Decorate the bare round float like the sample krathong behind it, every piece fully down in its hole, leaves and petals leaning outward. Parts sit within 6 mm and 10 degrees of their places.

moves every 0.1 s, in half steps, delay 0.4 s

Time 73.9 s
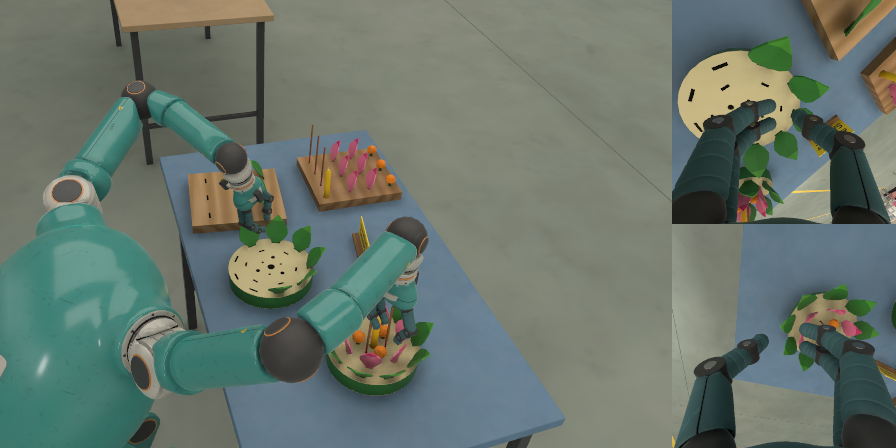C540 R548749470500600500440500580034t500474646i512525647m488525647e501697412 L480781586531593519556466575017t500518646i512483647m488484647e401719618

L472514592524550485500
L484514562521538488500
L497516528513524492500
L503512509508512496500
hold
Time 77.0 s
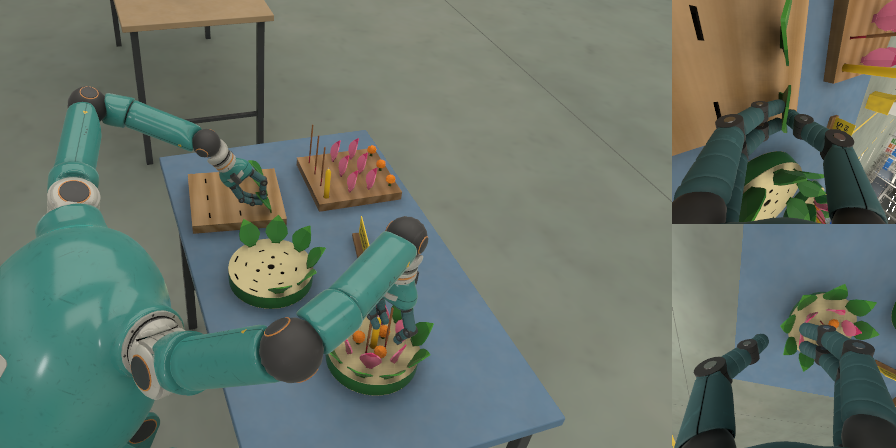C540 R548749470500600500440500580034t500474646i512525647m488525647e501697412 L476795627557581514580441514000t500507645i512493647m488493646e371728622

L477436408502522520500
L472456390501524521500
L471470381501524521500e528474497
L469482381500524521500e537474495
L469500383500526521500e546480496
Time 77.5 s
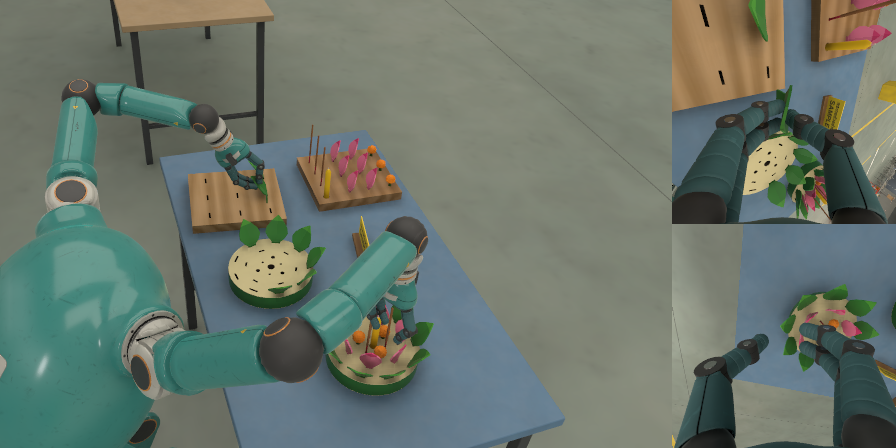C540 R548749470500600500440500580034t500474646i512525647m488525647e501697412 L473775616551585509585448506000t500507645i512493647m488493646e368722620

L472520392498526520500e551488498
L480542420496522518500
L488560452496516511500
L495558477498510506500
L498542493
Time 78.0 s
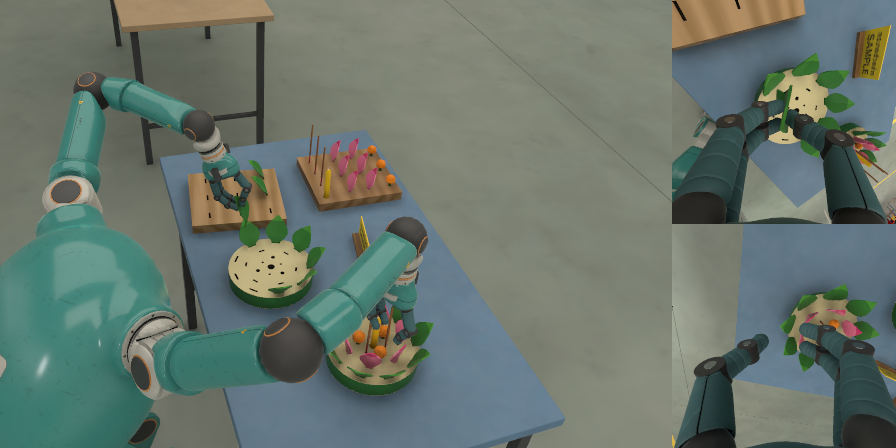C540 R548749470500600500440500580034t500474646i512525647m488525647e501697412 L465770584535594500593465485000t500507645i512493647m488493646e377716619

L500522500
hold
hold
hold
hold
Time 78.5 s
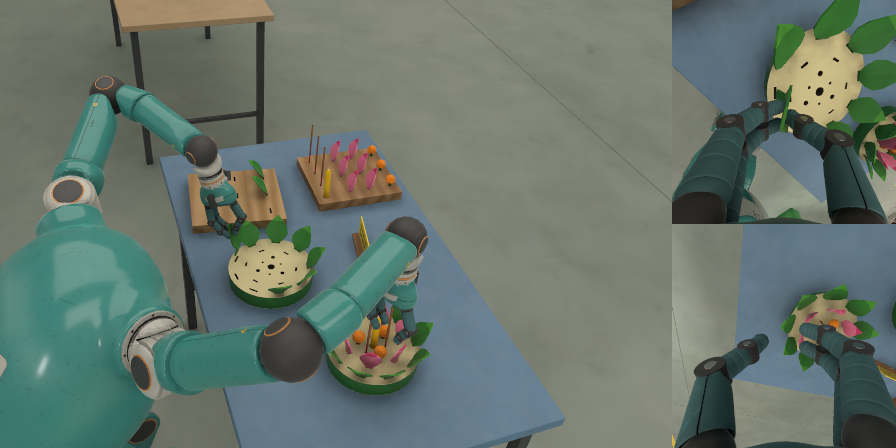C540 R548749470500600500440500580034t500474646i512525647m488525647e501697412 L462783575528596495593472475000t500507645i512493647m488493646e385719620

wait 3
L498506499
L496514501
L496518501
L498518499
L500516500
L500514500
L491512501
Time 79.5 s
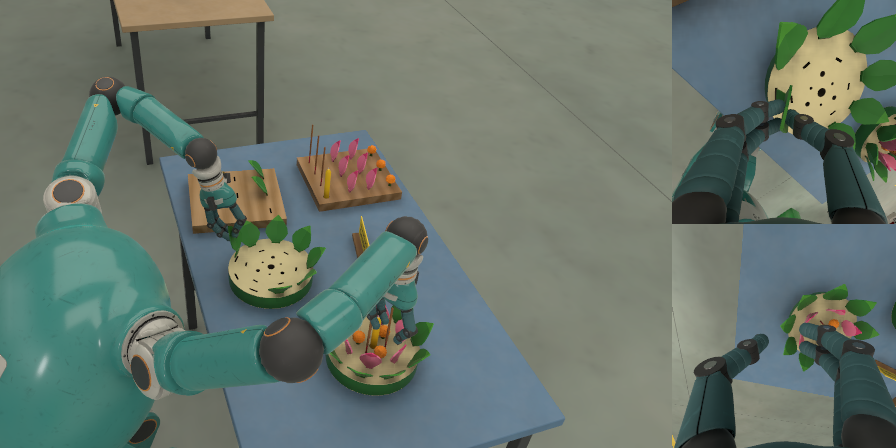C540 R548749470500600500440500580034t500474646i512525647m488525647e501697412 L462785575528596495593472475000t500507645i512493647m488493646e385720620

L486512504
L488506505
L496502501
hold
hold
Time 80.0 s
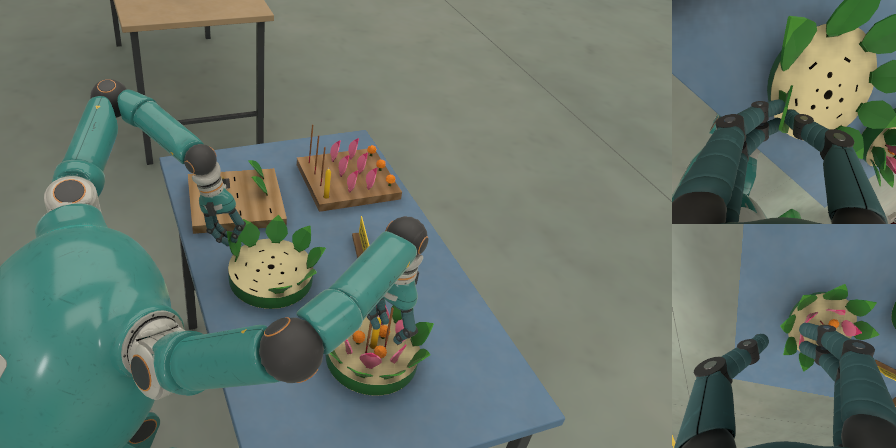C540 R548749470500600500440500580034t500474646i512525647m488525647e501697412 L461789575528596495593472475000t500507645i512493647m488493646e385722621

L495504503
L491510503
L491514503
L493514502
L497516501
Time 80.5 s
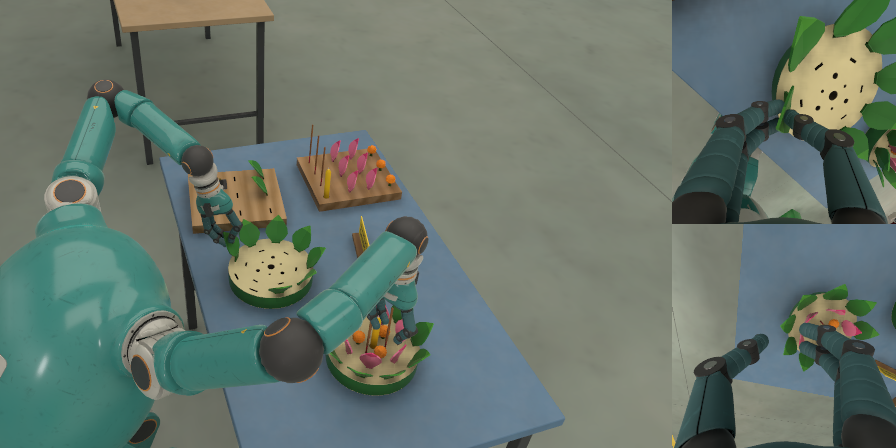C540 R548749470500600500440500580034t500474646i512525647m488525647e501697412 L460790575528596495593472475000t500507645i512493647m488493647e383722621

L500516500t500493497i500507497m500506497e502498501
L500512500t500498499i500502499m500502499
Lt500501500i500499500m500499500
Lt500502500i500498500m500498500
Lt500503500i500497500m500497500
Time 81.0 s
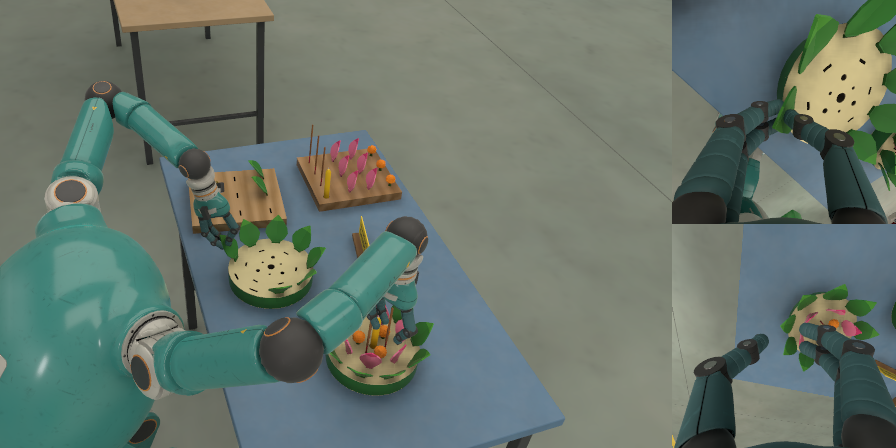C540 R548749470500600500440500580034t500474646i512525647m488525647e501697412 L458793576528596495593472475000t500507645i512493647m488493647e382724621

Lt500504500i500496500m500495500
Lt500509500i500492500m500492500
Lt500508500
L500500500t500505501
hold
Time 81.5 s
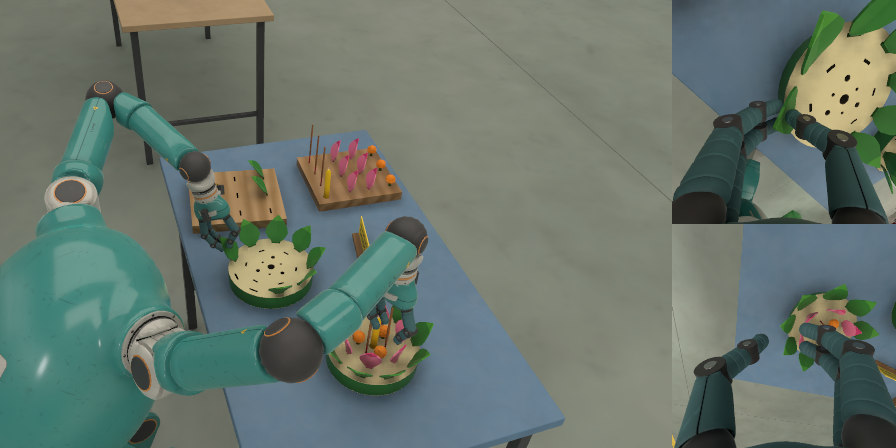C540 R548749470500600500440500580034t500474646i512525647m488525647e501697412 L458795576528596495593472475002t500510645i512491647m488491647e382723621

L493490502
L484476505t500499500
L479464514501498498500
L479458527501492496500
L492466556501486492500
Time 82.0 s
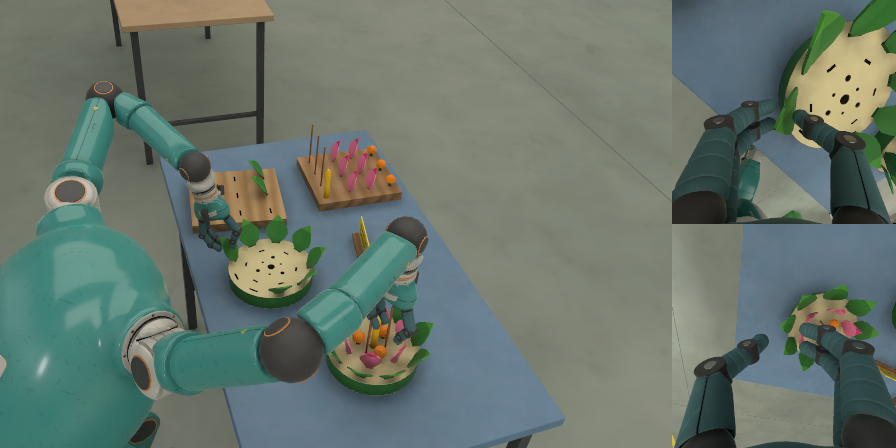C540 R548749470500600500440500580034t500474646i512525647m488525647e501697412 L458795576528596495593472475018t500518646i512483647m488484647e382723621

L507480588501480485500
L516490608501478484500
L517492617501480485500
L519494622501480485500
L520496620501480485500
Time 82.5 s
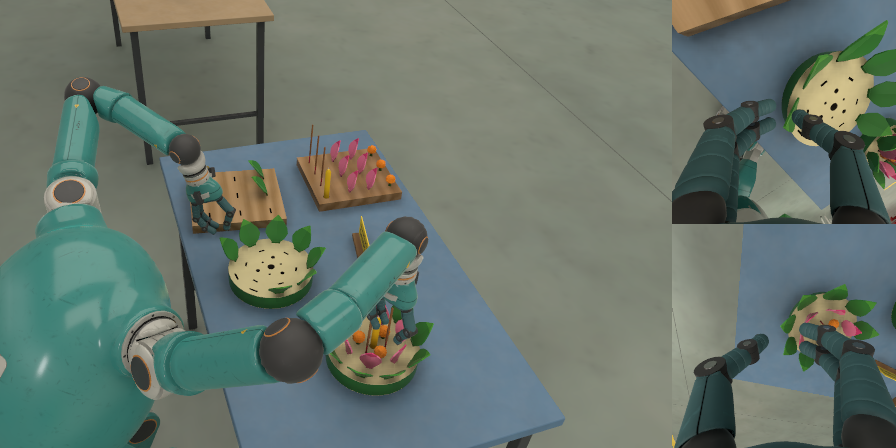C540 R548749470500600500440500580034t500474646i512525647m488525647e501697412 L454786585533594498593467482017t500518646i512483647m488484647e370721620

L518496619501482485500
L520498620501482484500
L520500614499480483500
L518504600497480482500
L517510571501484485500e508500502
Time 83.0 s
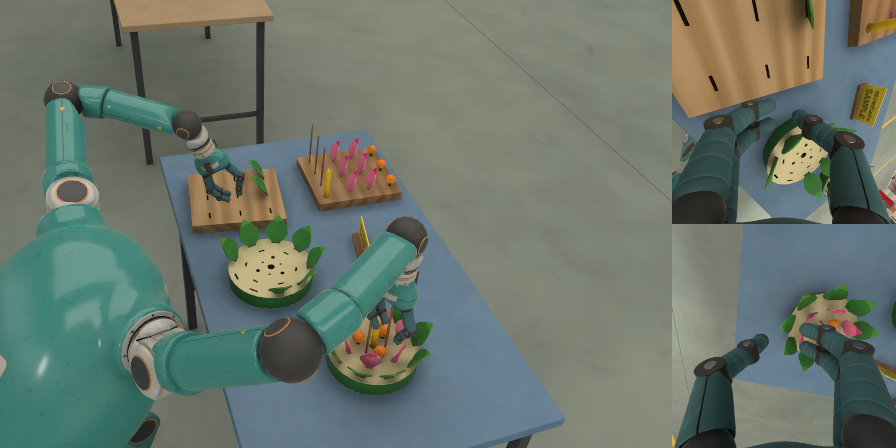C540 R548749470500600500440500580034t500474646i512525647m488525647e501697412 L459784618545589506589455500017t500517646i512483647m488484647e358723618

L514516540501490490500
L510512516
L503508505501498498500
hold
hold
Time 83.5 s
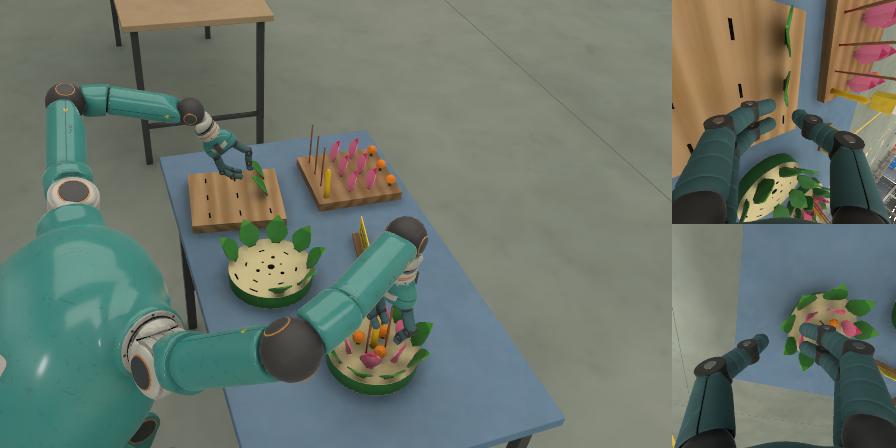C540 R548749470500600500440500580034t500474646i512525647m488525647e501697412 L463785643556582513581443513017t500517646i512483647m488484647e359725619

hold
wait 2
L508512501
L518528504
L525540506
L529542507t500495500i500505500m500504500
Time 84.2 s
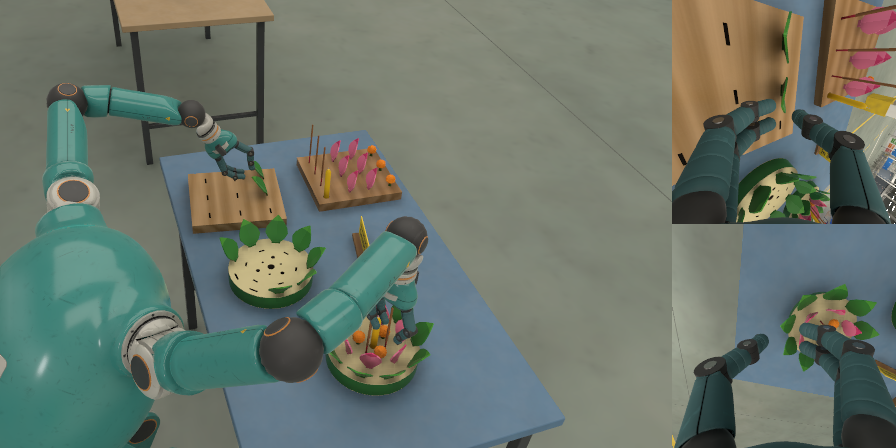C540 R548749470500600500440500580034t500474646i512525647m488525647e501697412 L464786645557581514580441514017t500517646i512483647m488484647e360725619

L524534504t500494500i500506500m500505500
L516522503t500494500i500506500m500505500
Lt500494500i500506500m500505500
L502504501t500494500i500506500m500505500
L502502501t500494500i500506500m500505500
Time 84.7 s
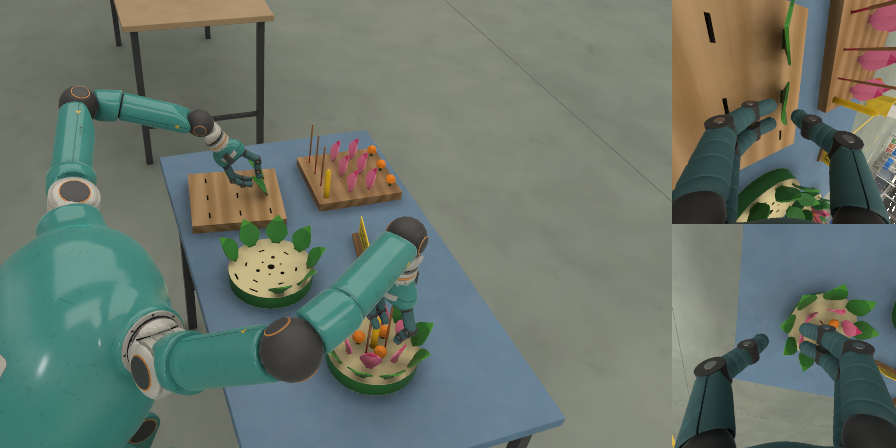C540 R548749470500600500440500580034t500474646i512525647m488525647e501697412 L469794646557581514580441514015t500517646i512484647m488484647e365727621

L502504501m500505500
Lt500497498i500503498m500502499
Lt500493496i500506497m500504498
Lt500489493i500509495m500506496
Lm500507497
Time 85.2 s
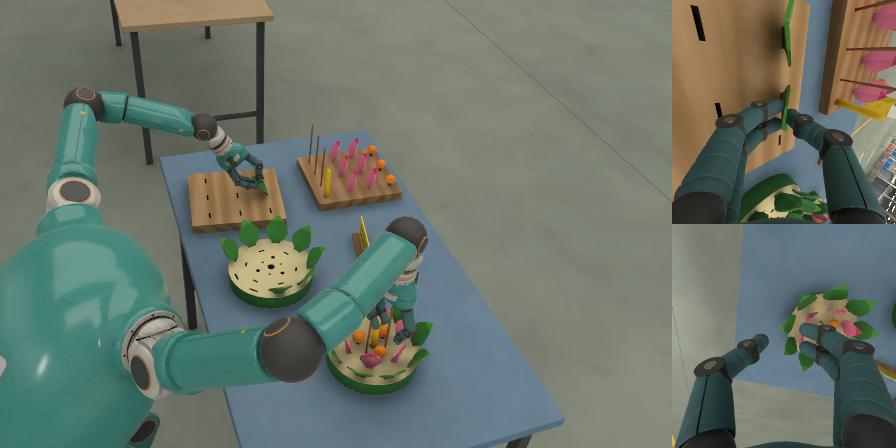C540 R548749470500600500440500580034t500474646i512525647m488525647e501697412 L471797646557581514580441514000t500508646i512492648m488492647e368729622

L501498498t500489495i500509496
L501484498
L500464500
L499444497497498501500m500507497
L499430489497494503500
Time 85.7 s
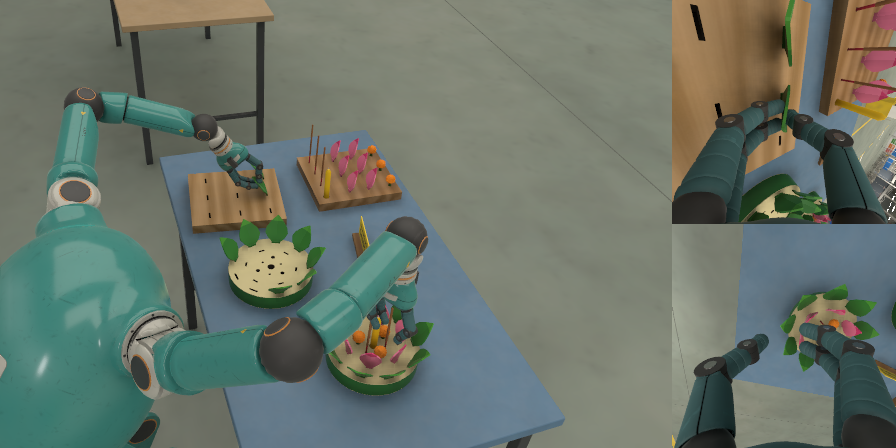C540 R548749470500600500440500580034t500474646i512525647m488525647e501697412 L471797646557581514580441514000t500507645i512493647m488493646e368729622

L500430460494486506500
L504436430489476509500
L505452401487472513500e522474497
L507468382487470513500e537472497
L507478374490470511500
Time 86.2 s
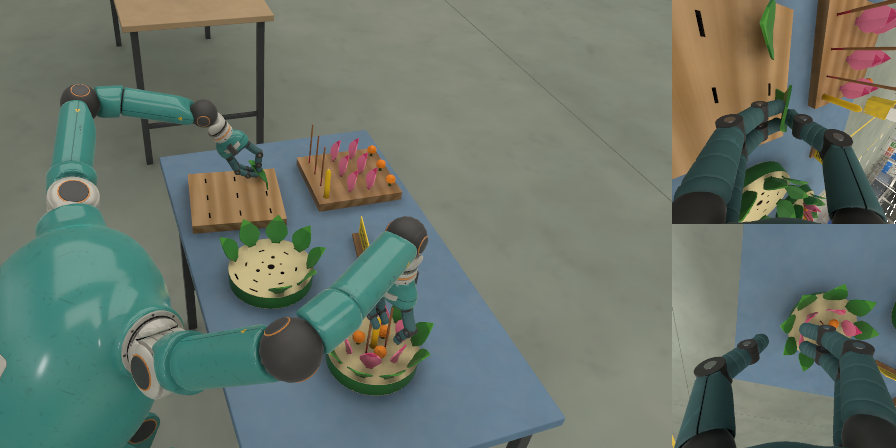C540 R548749470500600500440500580034t500474646i512525647m488525647e501697412 L471784644555582514580443518000t500507645i512493647m488493646e367726621

L506486372490472511500
L506490372490472511500
L508492372491472510500
L508494372493472510500e597470481
L508498372493472510500e607464467
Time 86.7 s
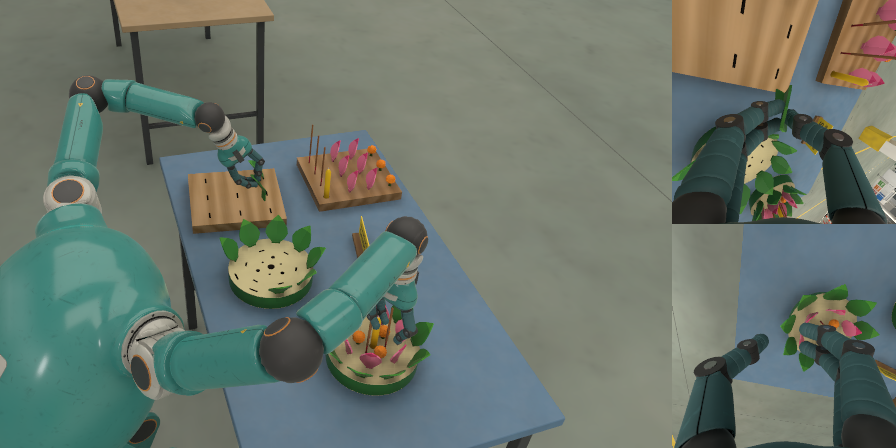C540 R548749470500600500440500580034t500474646i512525647m488525647e501697412 L473774618544588518577453542000t500507645i512493647m488493646e373719620

L508500372494470511500
L505504373495468509500
L507508374495468509500
L508514377495466509500e611478422
L507528393497466510500
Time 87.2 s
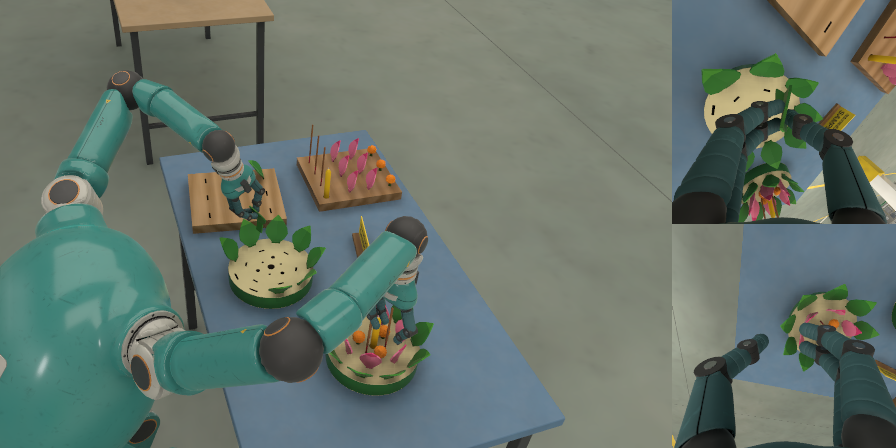C540 R548749470500600500440500580034t500474646i512525647m488525647e501697412 L475772580530593522566464566000t500507645i512493647m488493646e398712616

L506538418499468508500
L503542453498480506500
L501536484497492501500
L501522498
hold
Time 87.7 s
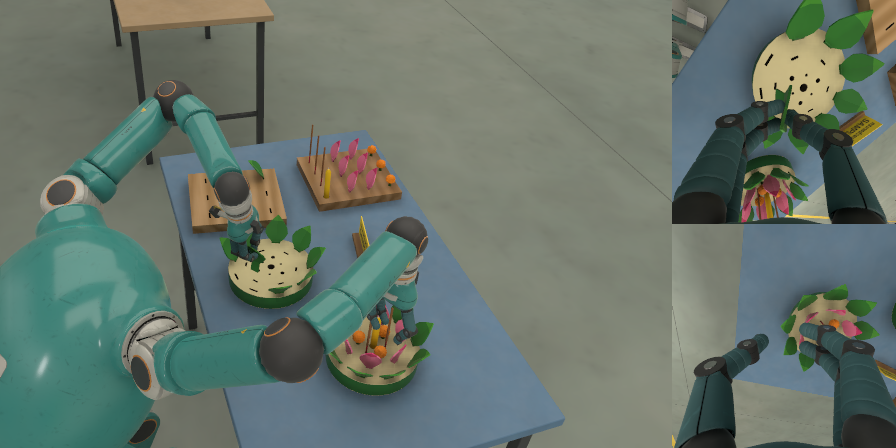C540 R548749470500600500440500580034t500474646i512525647m488525647e501697412 L477777548514596526545471584000t500507645i512493647m488493646e428707598

hold
hold
hold
hold
hold
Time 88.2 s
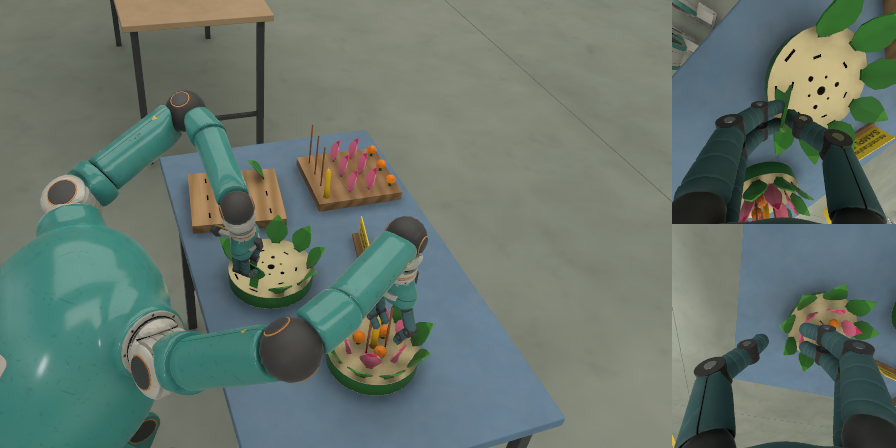C540 R548749470500600500440500580034t500474646i512525647m488525647e501697412 L477783544511596526540472587000t500507645i512493647m488493646e436710592

L499506502
L499514502
L500518500
L500516500
L500514500
L499514497
L496514492
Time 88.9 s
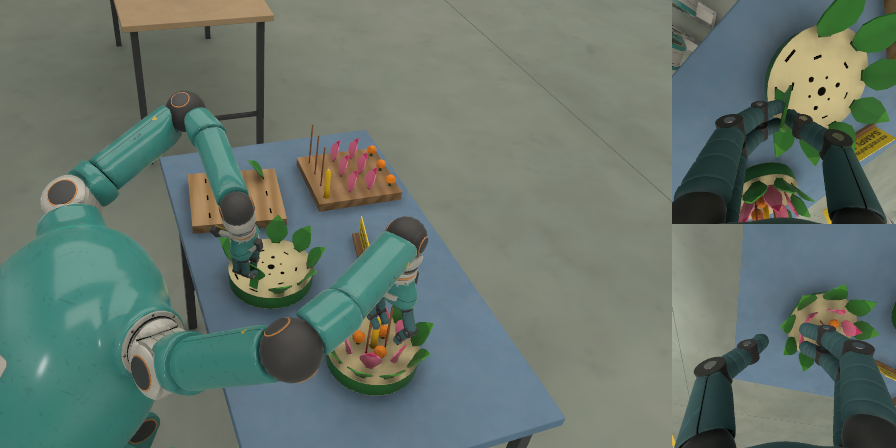C540 R548749470500600500440500580034t500474646i512525647m488525647e501697412 L477785544511596525540472587000t500507645i512493647m488493646e436711593

L494512487
L495508490
hold
hold
hold
